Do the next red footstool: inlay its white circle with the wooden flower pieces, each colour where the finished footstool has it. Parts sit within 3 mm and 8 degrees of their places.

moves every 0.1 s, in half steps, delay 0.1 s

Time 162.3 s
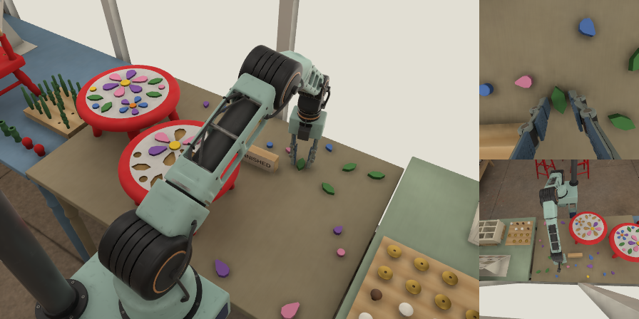C547 R541722460499600500594500467026e508602396

hold
hold
hold
hold
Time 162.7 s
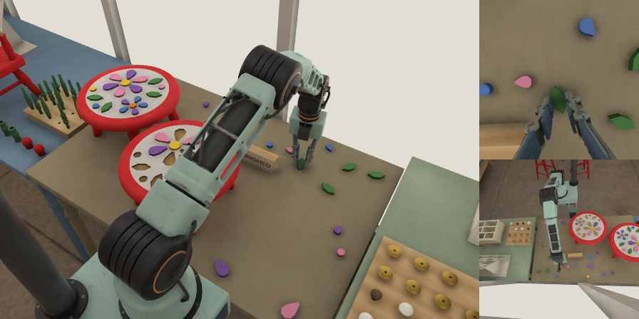C547 R541722460499600500594500467022e508602396

R499482498
R496460497
R491432496500502500500
R485412492
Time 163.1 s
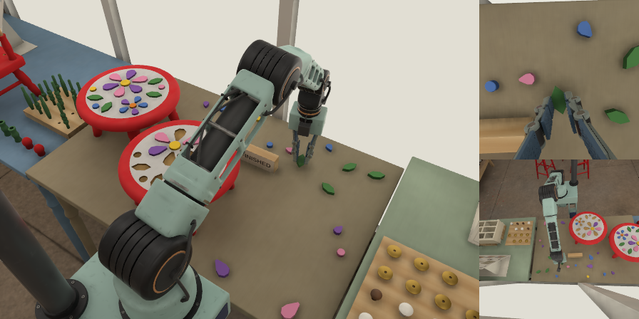C547 R540716459500600500594500467022e507598395

R482398492
R478390489
R466396484498502501500
R451408477
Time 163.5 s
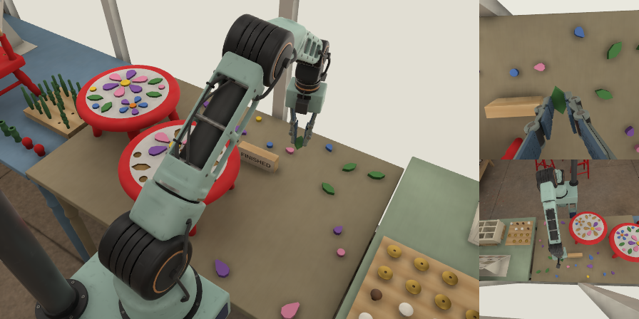C547 R535691457500600500594500466022e500580387

R433422468
R419438460
R410456456498502501500
R405470456
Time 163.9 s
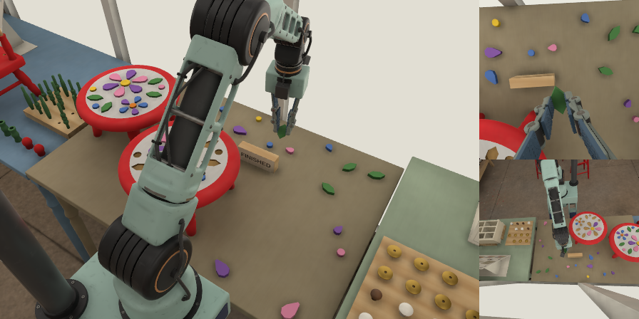C547 R518676448500600501594500465022e489564376

R402482453498502501500
R398490451
R398496451498502501500
R401498451
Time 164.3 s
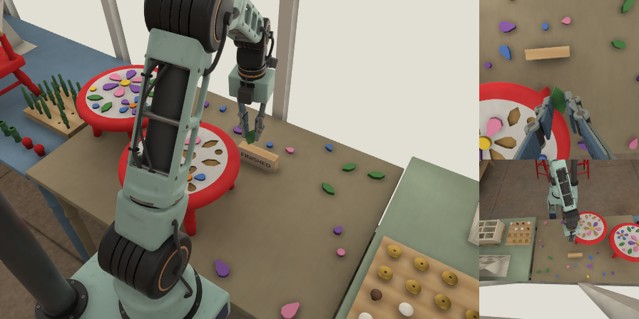C547 R495674438501600501593500464022e477555366

R401500451
R401502451498502501500
R401502451
R399502452
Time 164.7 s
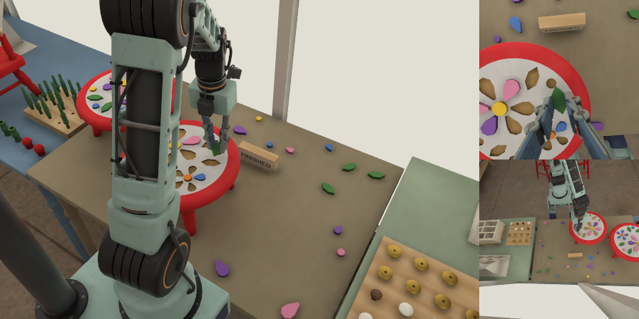C547 R473674427501600500593499463022e467550358

R401504451499502503500
R402506453
R405508454
R414512458
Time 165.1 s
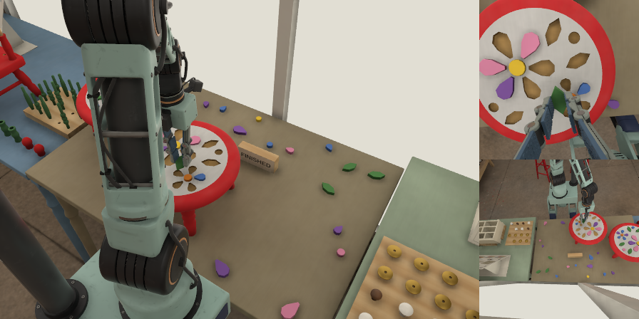C547 R452675416501600500592500462022e460547351

R433514468
R454514482
R476514490
R493512495
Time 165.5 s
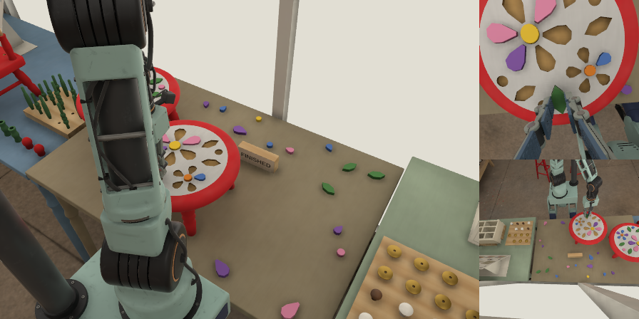C547 R441678411500600500592500462022e458547351

hold
hold
hold
R502506499500502500500
R502512499
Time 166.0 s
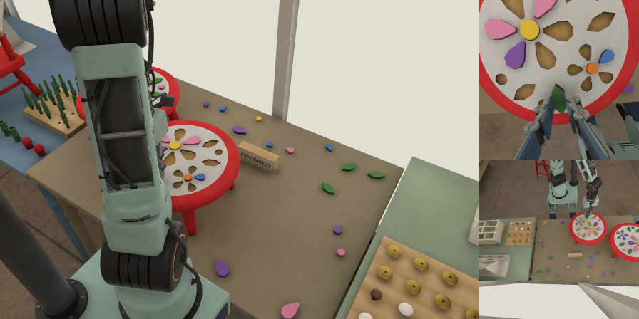C547 R441679411500600500592500462022e458547352

R500514500
R500512500
R501510502502500499500
R501508502
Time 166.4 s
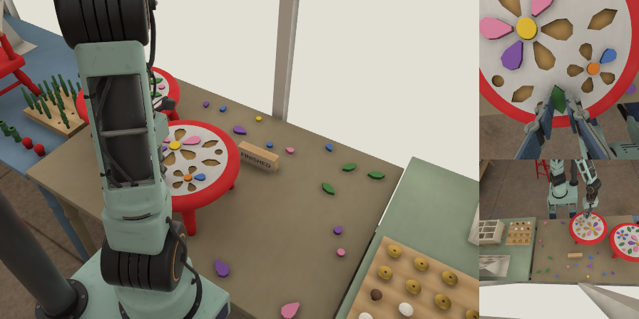C547 R441682411500600500592500461022e458548353

R500508500
R500508500
R500506500
hold
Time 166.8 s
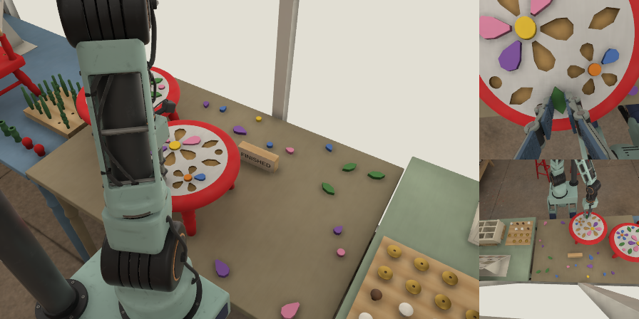C547 R441684411500600500592500461022e458548355

hold
R500504500500500500510
R500504500500500500506
hold
R500502500
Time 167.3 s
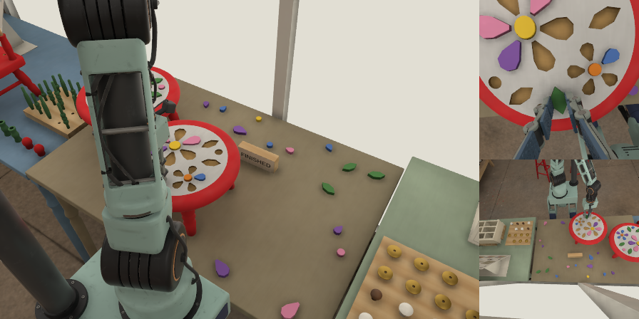C547 R441684411500600500592500461027e458548355

R503494501
R507480501
R518464508500498500510
R536456521500494500500
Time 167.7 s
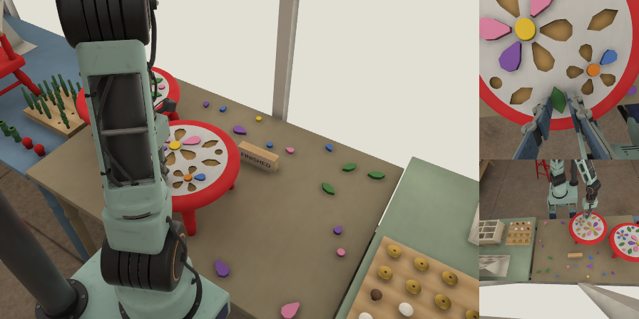C547 R442681411500600500592500461028e459547351

R558460523500490500500
R579470512500486500500
R594480506499482498500
R602488513499480498500
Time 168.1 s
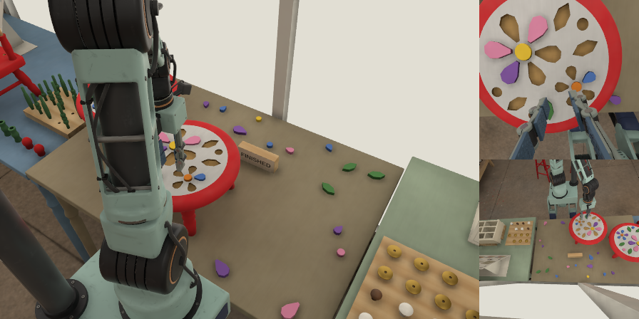C547 R456673415500600500595500469038e461546347

R604494519499478498500
R602498520500476500500
R602500520500474500500
R602502520501474497500
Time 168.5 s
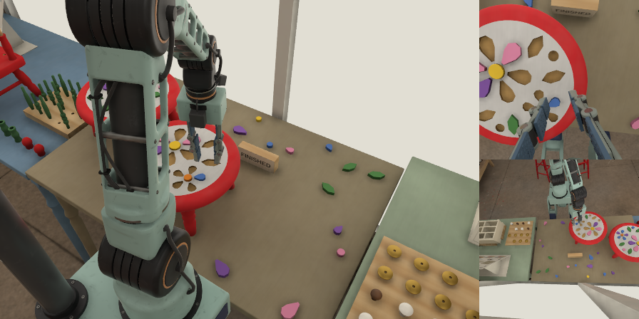C547 R479671419499600500599501487038e468548351

R603506522501476497500
R603512522501476497500
R602520520499476498500
R597526520499476498500
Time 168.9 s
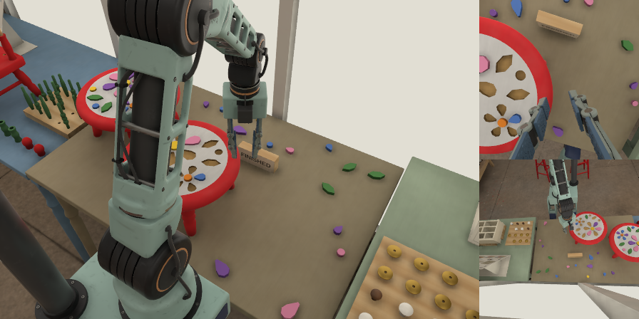C547 R502673423500600500600500506038e478552359

R596534518502474499500e565532531
R595544519502474499500
R589552518502476499500
R583558519501476497500
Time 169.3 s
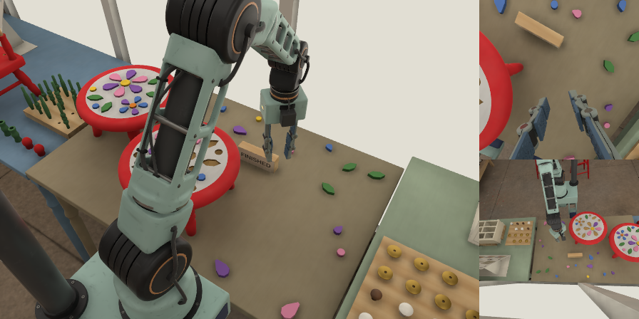C547 R521680427499600499597501523038e489558364

R578564517501476497500
R575572516502476499500
R572576516502476499500
R569576515502476499500
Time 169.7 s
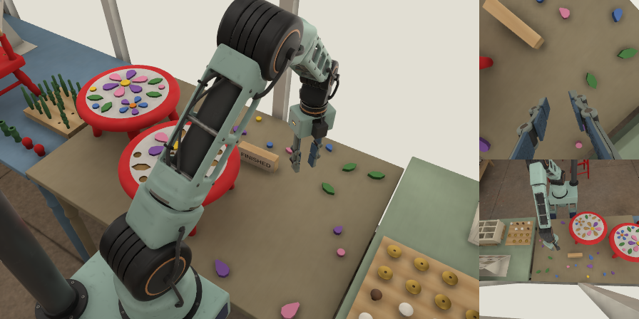C547 R541697431499600499591501542038e507574374

R565574515501480497500
R562572514503484496500
R548560513504488498500
R534546509502490499500
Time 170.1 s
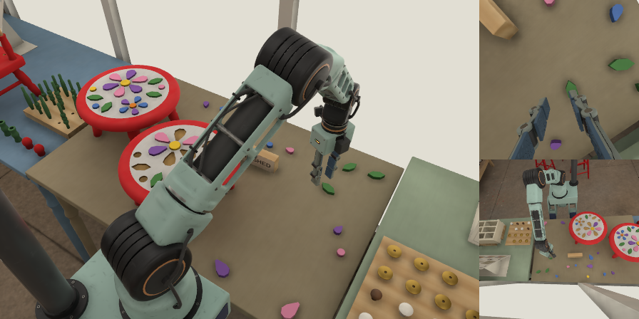C547 R555713434499600499583501555038e518589378

R519528506
R506516503
R501510502
hold
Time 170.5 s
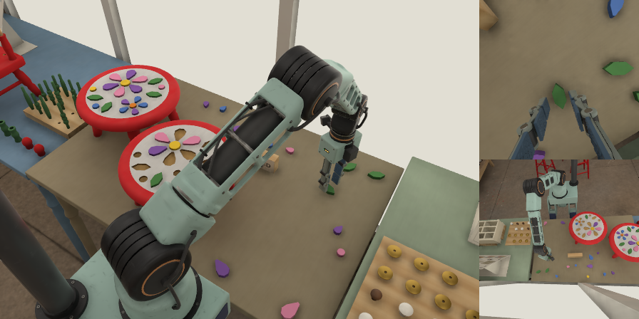C547 R558719435500600500582501558038e520593379

hold
hold
hold
R500508500
R500518500
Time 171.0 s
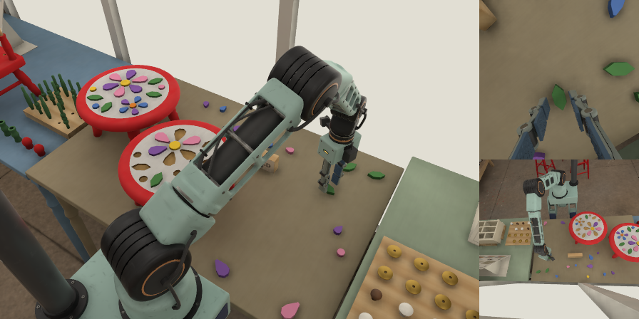C547 R558719435500600500582500558038e520593379

R500516500
R500508500
hold
hold
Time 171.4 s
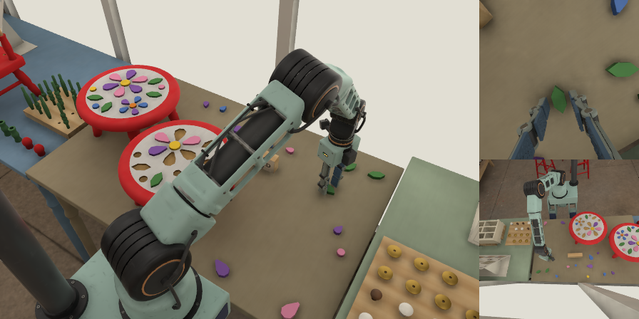C547 R558722435500600500582500558038e521595380

R498500501500500500462
hold
R500500500
hold
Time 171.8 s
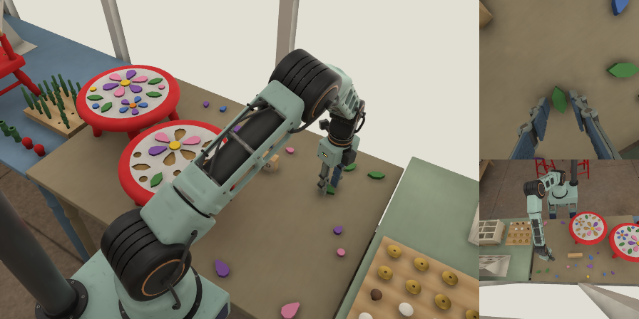C547 R558722435500600500582500558038e520595380

hold
hold
hold
hold
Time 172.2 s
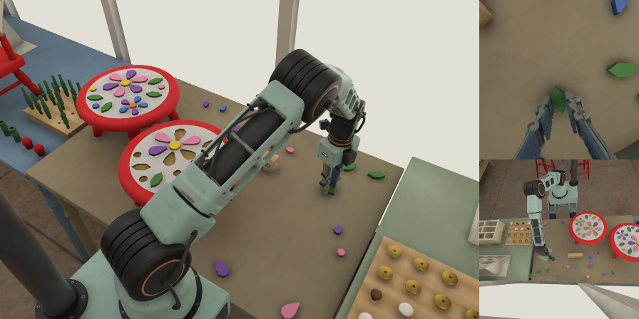C547 R558722435500600500582500558022e520595380

hold
hold
R496484500500498500500
R488464499
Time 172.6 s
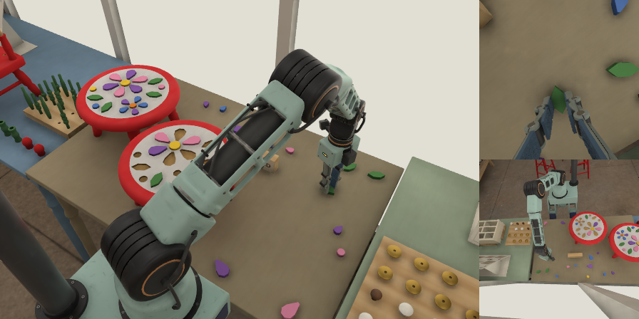C547 R558721435500600500581500558022e520594379

R474438498500496500500
R459420495500494500500
R450408495500490500500
R445406496498486501500
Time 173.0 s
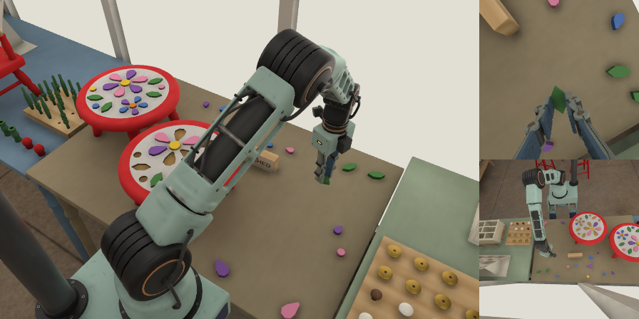C547 R550704434501600501578499562022e513580375

R440408494498482501500
R434414492498480501500
R423424492499480503500
R412438493497478504500
